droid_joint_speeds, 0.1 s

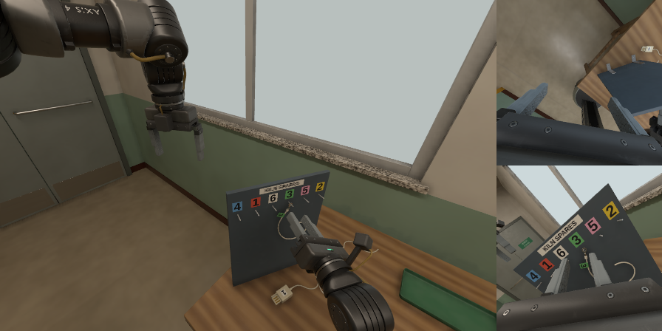R joints 5 -7 -24 135 -7 -52 27, 513 -20 342, 88 48 1, 43 -78 -45, 36. L joints 140 23 -135 83 -77 47 136, 554 307 470, 0 0 -100, 0 -100 0, 110. Torso joints 799. Base. Camera 137 21 718, 83 20 -52, 23 -97 0

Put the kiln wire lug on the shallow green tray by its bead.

[0.05, -0.12, 0.00, -0.42, 0.07, 0.32, -0.18, 0.73, 0.01, 0.02, 0.00, 0.02, 0.00, -0.01, 0.00, 0.00, 0.000, 0.000, 0.000, 0.00]
